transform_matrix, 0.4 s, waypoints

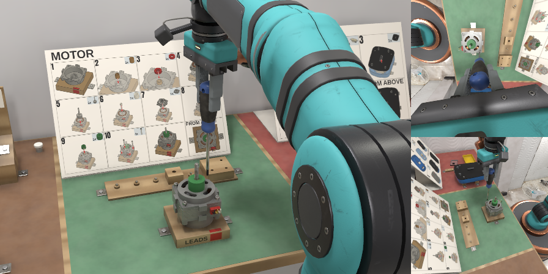R 543 -134 268, -1 0 -100, 100 4 -1, 33. Camera -180 280 655, 76 -43 -49, -48 -88 2
matrix: -0.038 0.999 -0.006 0.543 0.999 0.038 0.001 -0.134 0.001 -0.006 -1.000 0.268; gripper: 0.033

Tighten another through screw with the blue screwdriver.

matrix: -0.868 0.496 -0.001 0.525 0.496 0.868 -0.001 -0.135 0.000 -0.001 -1.000 0.274; gripper: 0.001
